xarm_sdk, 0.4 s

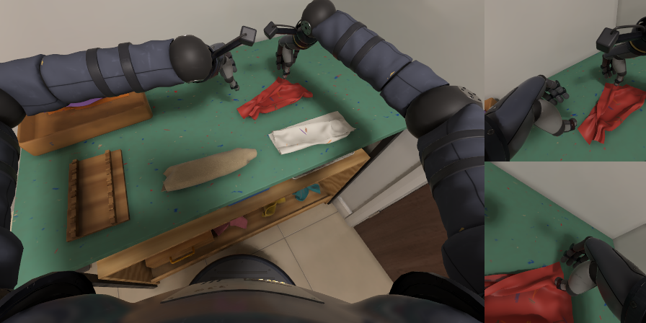R 733 -131 837, 0 1 -100, 98 18 0, 32, tips 15 23 124, 21 70 126, 4 71 125, -13 71 121, -27 73 110. L 606 24 902, 26 -37 -89, -96 -20 -20, 42, tips 15 -18 125, 21 -76 125, 4 -75 125, -12 -76 122, -27 -78 109. Base. Head 0 58. Camera 119 0 1260, 53 0 -85, 0 -100 0
right.set_servo_cartesian([733.0, -130.8, 837.4, 180.0, -0.8, 100.3])
right.set_gripper_position(286)
right.move_thumb(15.1, 23.2, 124.4)
right.move_index(20.9, 70.2, 125.7)
right.move_middle(4.2, 70.8, 125.2)
right.move_ring(-12.8, 70.8, 121.3)
right.move_little(-27.3, 72.6, 109.6)
left.set_servo_cartesian([606.0, 24.0, 902.2, -167.2, -23.8, -83.6])
left.set_gripper_position(376)
left.move_thumb(15.1, -18.1, 124.5)
left.move_index(21.0, -75.6, 125.4)
left.move_middle(4.0, -75.5, 125.3)
left.move_ring(-12.4, -75.8, 121.6)
left.move_little(-27.3, -77.8, 109.3)
base.move(0.0, 0.0, 0.0)
head.move(0.1, 58.1)

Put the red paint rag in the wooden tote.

right.set_servo_cartesian([734.9, -132.0, 820.1, 181.0, -1.0, 100.3])
right.set_gripper_position(285)
right.move_thumb(15.3, 22.4, 123.7)
right.move_index(20.8, 70.1, 125.7)
right.move_middle(4.1, 71.2, 125.1)
right.move_ring(-12.4, 71.0, 122.1)
right.move_little(-27.2, 72.8, 109.6)
left.set_servo_cartesian([606.0, 23.9, 902.0, -167.2, -23.8, -83.6])
left.set_gripper_position(379)
left.move_thumb(14.9, -18.2, 124.5)
left.move_index(20.5, -75.5, 124.9)
left.move_middle(4.6, -75.6, 125.0)
left.move_ring(-12.3, -76.2, 121.7)
left.move_little(-27.3, -78.0, 109.3)
head.move(0.2, 58.0)
